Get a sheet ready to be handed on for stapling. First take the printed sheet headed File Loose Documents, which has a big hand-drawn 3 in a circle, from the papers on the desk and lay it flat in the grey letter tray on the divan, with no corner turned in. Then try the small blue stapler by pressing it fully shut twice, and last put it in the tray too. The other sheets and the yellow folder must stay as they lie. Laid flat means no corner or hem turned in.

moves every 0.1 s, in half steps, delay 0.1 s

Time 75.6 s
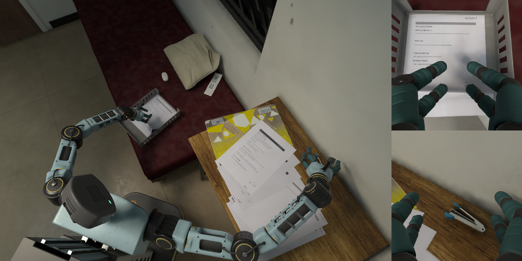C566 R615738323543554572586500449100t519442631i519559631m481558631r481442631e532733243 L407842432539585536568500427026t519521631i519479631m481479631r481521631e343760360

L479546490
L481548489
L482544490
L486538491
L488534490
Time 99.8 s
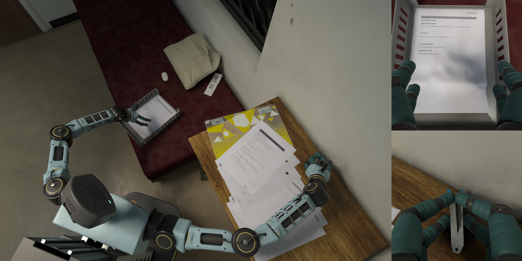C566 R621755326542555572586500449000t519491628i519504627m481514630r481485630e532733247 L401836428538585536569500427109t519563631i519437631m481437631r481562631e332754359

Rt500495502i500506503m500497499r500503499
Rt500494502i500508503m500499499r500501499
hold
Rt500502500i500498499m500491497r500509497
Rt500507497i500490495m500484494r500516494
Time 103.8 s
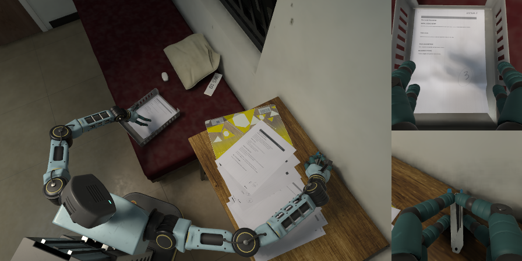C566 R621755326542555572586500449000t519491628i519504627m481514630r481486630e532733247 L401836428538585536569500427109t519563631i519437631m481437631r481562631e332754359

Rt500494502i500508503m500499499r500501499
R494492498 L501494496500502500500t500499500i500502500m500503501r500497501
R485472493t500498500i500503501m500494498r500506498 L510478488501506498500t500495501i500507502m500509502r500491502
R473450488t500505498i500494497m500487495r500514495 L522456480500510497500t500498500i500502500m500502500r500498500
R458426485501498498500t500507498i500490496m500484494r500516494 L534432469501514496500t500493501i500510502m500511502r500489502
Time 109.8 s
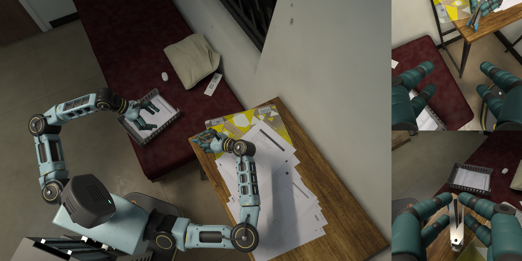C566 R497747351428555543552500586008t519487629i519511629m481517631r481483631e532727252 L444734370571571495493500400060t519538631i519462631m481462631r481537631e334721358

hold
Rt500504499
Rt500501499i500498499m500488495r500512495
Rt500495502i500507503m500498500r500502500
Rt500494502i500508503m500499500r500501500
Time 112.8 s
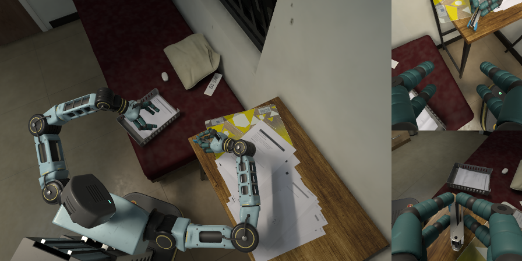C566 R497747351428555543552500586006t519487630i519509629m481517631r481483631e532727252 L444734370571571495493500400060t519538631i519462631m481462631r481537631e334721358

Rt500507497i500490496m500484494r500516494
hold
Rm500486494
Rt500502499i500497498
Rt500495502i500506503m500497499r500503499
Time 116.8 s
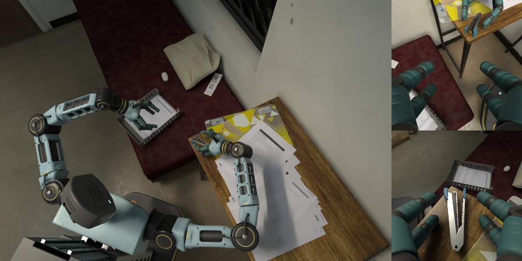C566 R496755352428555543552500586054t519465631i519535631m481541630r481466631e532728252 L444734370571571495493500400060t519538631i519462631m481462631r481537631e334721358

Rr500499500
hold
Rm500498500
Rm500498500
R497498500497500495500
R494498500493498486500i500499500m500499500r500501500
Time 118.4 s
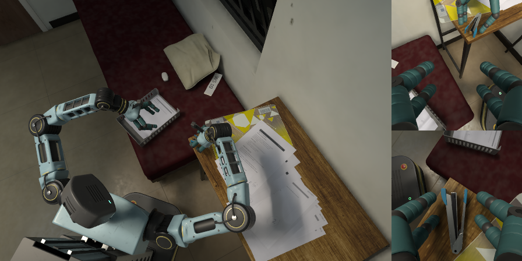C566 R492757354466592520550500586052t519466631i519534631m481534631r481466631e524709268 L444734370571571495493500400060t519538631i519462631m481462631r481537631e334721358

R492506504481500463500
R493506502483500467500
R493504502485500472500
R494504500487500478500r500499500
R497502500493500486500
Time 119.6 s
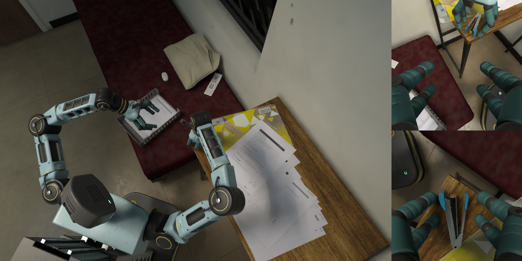C566 R491758355491599506550500587043t519471631i519530631m481530631r481469631e516700277 L443734370571571495493500400060t519538631i519462631m481462631r481537631e334721358

Rt500505499i500491498m500491498r500509498
Rt500512496i500480493m500481493r500518494
Rt500519492i500470486m500472487r500527488
Rt500516494i500476490m500479491r500521491
Rt500508497i500488495m500490496r500511496
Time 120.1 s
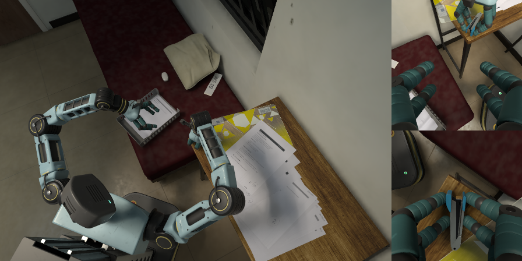C566 R491758355491599506550500587019t519481629i519517629m481514628r481485628e516700277 L444734370571571495493500400060t519538631i519462631m481462631r481537631e334721358

Rt500505499i500493498m500495498r500506498
Rt500503500i500496499m500497499r500503499
Rt500502500i500497500m500499500r500502500
Rt500501500i500498499m500499500r500501500
Rt500501500i500499500m500501501r500499501
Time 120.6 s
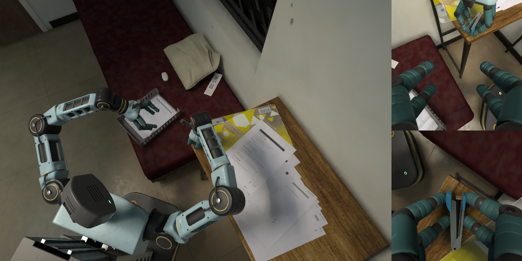C566 R491758355491599506550500587022t519480630i519518630m481515629r481484629e516700277 L444734370571571495493500400060t519538631i519462631m481462631r481537631e334721358

Rt500500499i500501500m500502501r500498501
Rt500502499i500498499m500500499r500500499
Rt500509497i500486495m500488495r500511495
Rt500517493i500473488m500476488r500523488
Rt500517493i500473487m500476488r500523488
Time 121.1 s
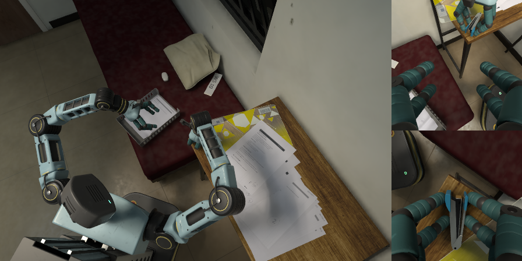C566 R491758355491599506550500587021t519481629i519518629m481515628r481485628e516700277 L444734370571571495493500400060t519538631i519462631m481462631r481537631e334721358

Ri500476489r500521489
Rt500514495i500479490
hold
Rr500520490
hold
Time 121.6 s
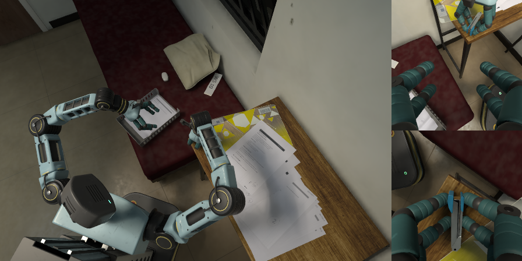C566 R491758355491599506550500587015t519484628i519514628m481512627r481487627e516700277 L444734370571571495493500400060t519538631i519462631m481462631r481537631e334721358

hold
Rt500507498i500489496m500489495r500512495
Rt500501500i500499500m500499500r500501500
Rt500498500i500502500m500502500r500498500
Rt500498499i500501499m500502499r500497499
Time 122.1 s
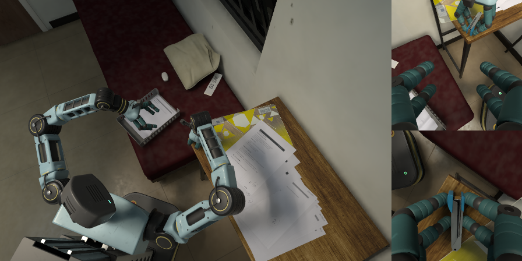C566 R491758355491599506550500587021t519481629i519518630m481515628r481485628e516700277 L444734370571571495493500400060t519538631i519462631m481462631r481537631e334721358

Rt500495500i500505499m500506500r500493500
Rt500493501i500507501m500510502r500490502
Rt500493502i500507501m500512503r500490503
Rt500494502i500506501m500508502r500493502
Rt500497501i500503501m500504501r500497501
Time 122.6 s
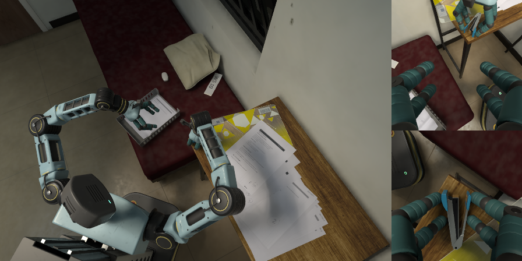C566 R491758355491599506550500587039t519472630i519527630m481526630r481475630e516700277 L444734370571571495493500400060t519538631i519462631m481462631r481537631e334721358

Rt500501501i500501501
Rt500502500r500499501
Rt500502500i500499500
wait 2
Rt500505500i500495500m500496500r500504500
hold
Rt500505500i500495500m500496500r500505500
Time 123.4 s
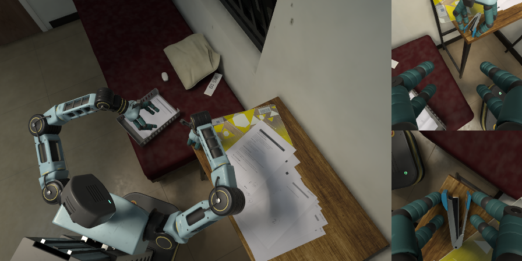C566 R491758355491599506550500587035t519475631i519526631m481525631r481475631e516700277 L443734370571571495493500400060t519538631i519462631m481462631r481537631e334721358

Rt500501500i500499500m500499500r500501500
Rt500509497i500487496m500489497r500512497
Rt500517494i500474490m500477491r500523491
Rt500520492i500470487m500473488r500528488
Rt500512496i500481493m500485494r500515494
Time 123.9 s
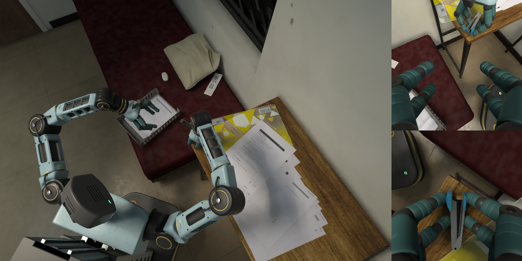C566 R491758355491599506550500587019t519482629i519517629m481514628r481486628e516700277 L444734370571571495493500400060t519538631i519462631m481462631r481537631e334721358

Rt500506498i500490497m500493498r500506498
Rt500502500i500495499m500498500r500501500
Rt500500501i500498500m500501501r500498501
Rt500499500i500501500m500503501r500496501
Rt500499500i500502500m500505501r500495501
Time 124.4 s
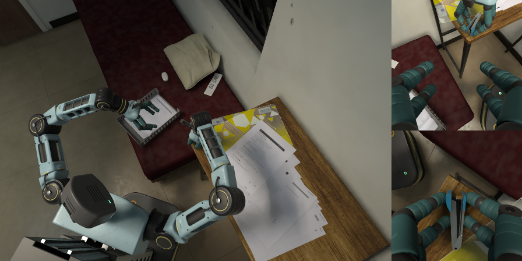C566 R491758355491599506550500587023t519480630i519519630m481517629r481484629e516700277 L444734370571571495493500400060t519538631i519462631m481462631r481537631e334721358

Rt500506498i500493497m500496498r500505498
Rt500514495i500479492m500482493r500517493
Rt500521491i500469485m500473486r500527486
Ri500473487m500476488r500523488
Rt500516493
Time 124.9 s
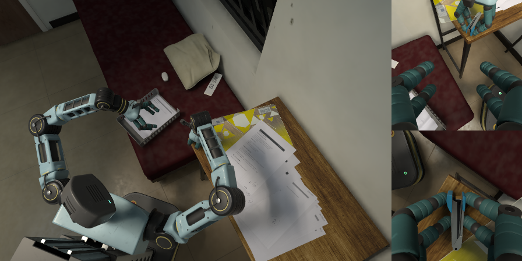C566 R491758355491599506550500587014t519484628i519514628m481513628r481488627e516700277 L444734370571571495493500400060t519538631i519462631m481462631r481537631e334721358

Ri500478489m500479489
hold
hold
Rt500507497i500489495m500489495r500511495
Rt499500500i500499500m500499500r500499500
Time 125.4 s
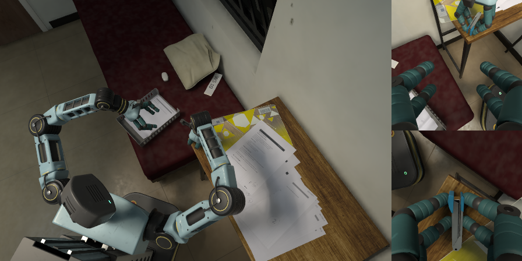C566 R491758355491599506550500587014t519484628i519514628m481513628r481488627e516700277 L444734370571571495493500400060t519538631i519462631m481462631r481537631e334721358

Rt500498500i500502500m500502500r500498500
Rt500498500i500502500m500503500r500497500
Rt500491501i500510500m500511501r500488501
Rt500486501i500514500m500516501r500483502
Rt500486501i500514500m500516501r500484502
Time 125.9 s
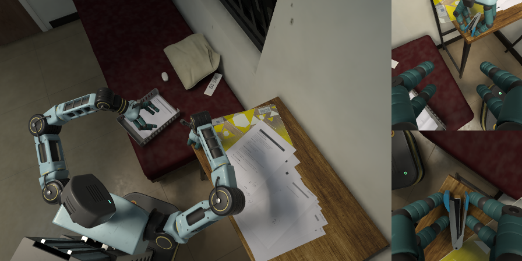C566 R491758355491599506550500587039t518472630i519527630m481524629r481476629e516700277 L444734370571571495493500400060t519538631i519462631m481462631r481537631e334721358

Rt500492501i500509501m500509501r500491502
Rt500499501i500503501
Ri500499501
Rm500500501r500498501
Rt500501500
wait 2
R498478499r500497500
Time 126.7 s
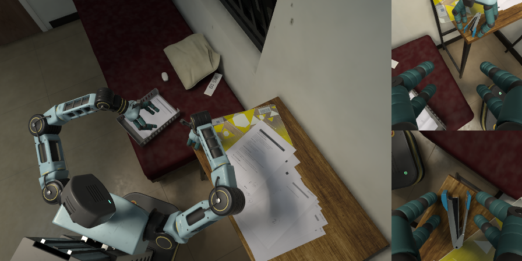C566 R491758355491599506550500587051t518466631i519533631m481533631r481468631e516700277 L443734370571571495493500400060t519538631i519462631m481462631r481537631e334721358

R503454497
R513430490503502503500r500499500
R529420478506506508500 L501498496500502500500
R556426461513510516500r500501500e535520440 L519502493502506501500
R581438448516514521500 L541508485500512503500t500499500i500502500m500502500r500498500
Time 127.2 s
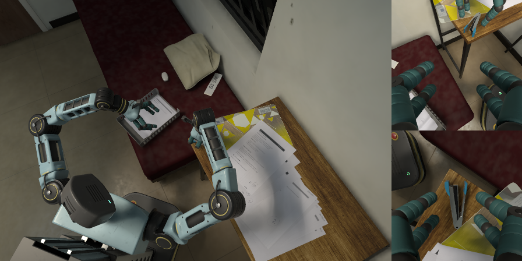C566 R494747353488599508552499586050t518467631i519533631m481533631r481466631e516698274 L444734370571571495493500400060t519538631i519462631m481462631r481537631e334721358

R597450438518516525500 L568514479500518506500i500501500m500501500r500500501e571490512
R604456433518518528500 L587518474502522507500i500502500m500502500r500498500
R602460432518518528500 L601520470504524508500t500499500i500501500m500501500r500501500
R597460435519518527500 L611524468504526508500t500499500i500502500m500502500r500498500
R589464441516516524500 L615524466504528508500i500500501m500501500r500500499
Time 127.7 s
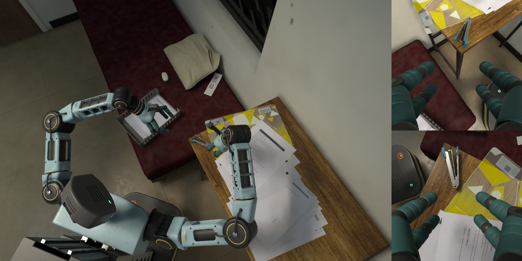C566 R516735339470592527563498577050t518467631i519533631m481533631r481467631e527712253 L462738364565575484476500403057t519537631i519464631m481463631r481537631e355719360

R578468448514514520500 L616524464502528507500t500499500i500502500m500502500r500498500
R566474456511510517500 L613526465503528505500i500499500m500499500r500500499
R551478464510508513500 L608528465503524505500i500500499m500499500r500501500
R532486477 L595530465503518503500i500499500m500499500r500501500
L581532466503510503500
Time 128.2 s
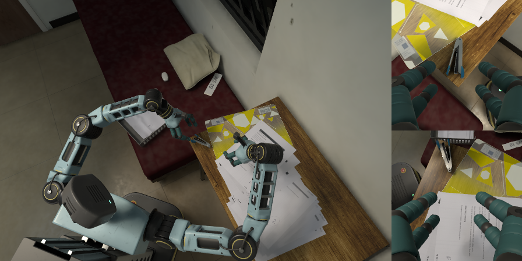C566 R530730330461584537569500572050t518467631i519533631m481533631r481467631e529720246 L486744357556578473458499409056t519537631i519464631m481464631r481536631e384721353

R501496496500502500500 L564530470
L549526476
L528516485501500498500
L512508492
hold
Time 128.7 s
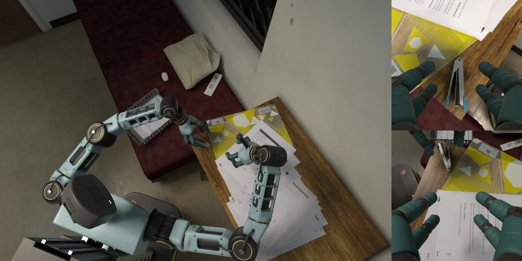C566 R530729330461584538570500572050t518467631i519533631m481533631r481467631e529720246 L496749352555579472456499410057t519536631i519463631m481464631r481536631e394723347

hold
L498498499
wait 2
L497508497t500497500i500504500m500504500r500496500
L497516497t500494499i500510499m500510499r500490499
L496526499t500497500i500504500m500505500r500495500
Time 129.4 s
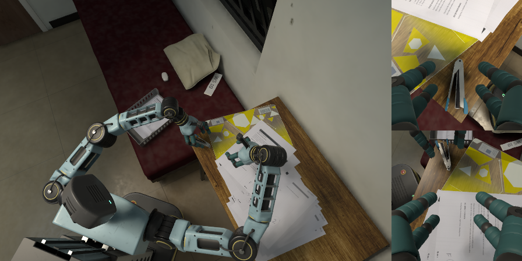C566 R530729330461584538570500572050t518467631i519533631m481533631r481467631e529720246 L496750352555579473456500410051t519534631i519467631m481467631r481533631e394724347

L494530498t500492499i500511498m500511498r500489498
L494528498t500501500i500498500m500497500r500503500
L496522499501498498500i500497500
L496514499t500504501m500494501r500506501
hold
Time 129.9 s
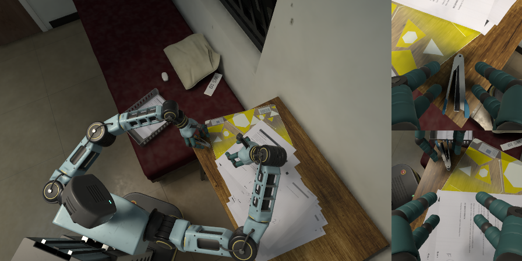C566 R530729330461584538570500572050t518467631i519533631m481533631r481467631e529720246 L496755352556579473456500410048t519533631i519469631m481468631r481532630e392726350

hold
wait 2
Lt500488500i500512500m500512500r500488500
hold
Lt500488500i500511500m500512500r500488500
Lt500496499i500506499m500506499r500494499
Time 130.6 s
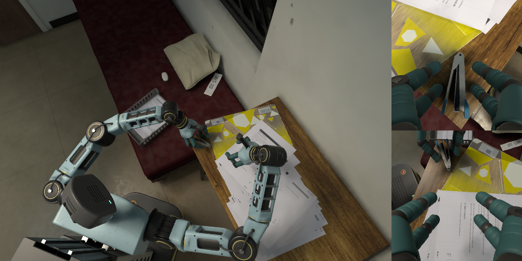C566 R530729330461584538570500572050t518467631i519533631m481533631r481467631e529720246 L496756352556579473456500410031t519523631i519477631m481476631r481524631e391726350

Lt500498500i500503500m500503500r500497500
Lt500497499i500504499m500505499r500496499
Lt500493499i500508498m500509498r500491498
Lt500491497i500511496m500513496r500488496
Li500510497r500488496
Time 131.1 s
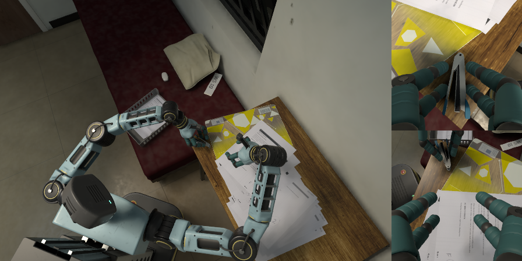C566 R530729330461584538570500572050t518467631i519533631m481533631r481467631e529720246 L496756352556579473456500410016t519516630i519484630m481482631r481518631e391726350

Lt500494498i500508498m500512496r500488496
hold
Lt500498500
hold
hold
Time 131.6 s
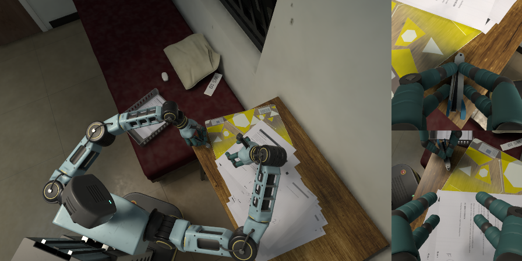C566 R530729330461584538570500572050t518467631i519533631m481533631r481467631e529720246 L496756352556579473456500410000t519509628i519494627m481485630r481515630e391726350

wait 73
L487474500
L475454505
L457452526500494500500
L442472550500486500500e447480526
L431508575499476502500
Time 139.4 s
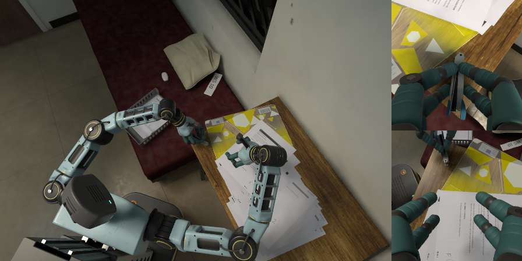C566 R530729330461584538570500572050t518467631i519533631m481533631r481467631e529720246 L492750355556579475458501409000t519509628i519494627m481485630r481515630e386723352

L430540590499470502500
L430560598499468502500
L429570600499468502500
L428572598499468502500
L423570595499468502500
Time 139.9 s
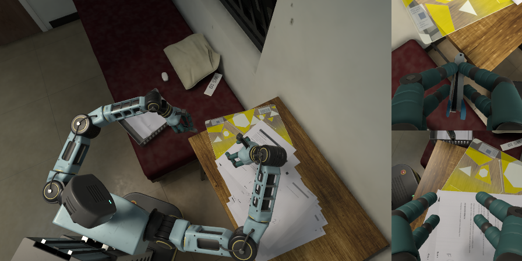C566 R530729330461584538570500572050t518467631i519533631m481533631r481467631e530720246 L477759375560579487479500402000t519509628i519494627m481485630r481515630e370727360

L418570591500466503500
L417570587500466503500
L414572584502466501500
L411572584502468501500
L406570580502468501500e435520503
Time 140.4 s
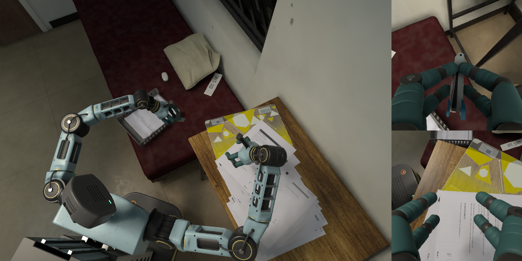C566 R530729330461584538570500572050t518467631i519533631m481533631r481467631e529720246 L460775395561579502503499400000t519509628i519494627m481485630r481515630e355733363

L404570576499466502500
L401570571499466502500
L399570567500466503500
L396570564500468503500
L395570563502466501500
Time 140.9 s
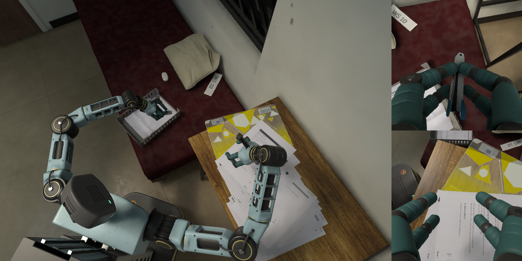C566 R530729330461584538570500572050t518467631i519533631m481533631r481467631e530720246 L440790411558580516528499404000t519509628i519494627m481485630r481515630e342738362

L393572559502466501500
L391572555499466502500
L389570548499468502500e452518486
L386570545499468502500e456514484
Re502500504 L384570541502466501500e455516485
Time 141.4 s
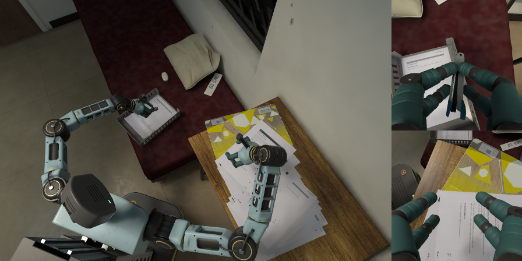C566 R530730330461584538570500572050t518467631i519533631m481533631r481467631e530720246 L417806424552580529550499413000t519509628i519494627m481485630r481515630e331743360

L384570536502466501500e460520485
L389576532500468503500e468526486
L397578529500472503500e478528489
L415584523500476503500e491530492
L436588517500482500500e502534494
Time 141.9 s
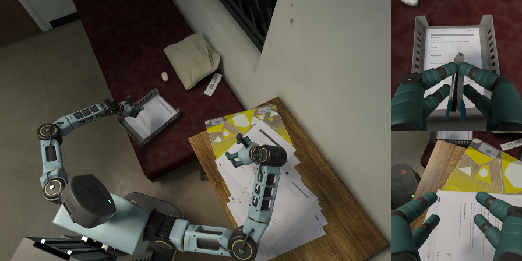C566 R530729330461584538570500572050t518467631i519533631m481533631r481467631e530721246 L394822432543581540568500427000t519509628i519494627m481485630r481515630e324748356

L461592509500488500500
L481590505
L494584500
L498574499
L500562497
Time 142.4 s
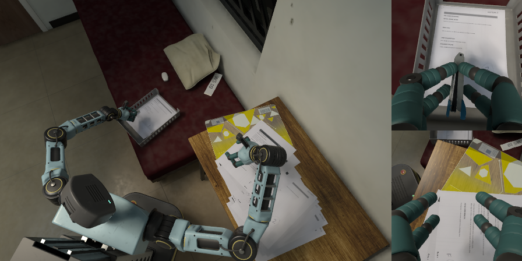C566 R530729330461584538570500572050t518467631i519533631m481533631r481467631e530720246 L387839434540581542573499432000t519509628i519494627m481485630r481515630e327755356

L501548498
L501530498
hold
hold
hold
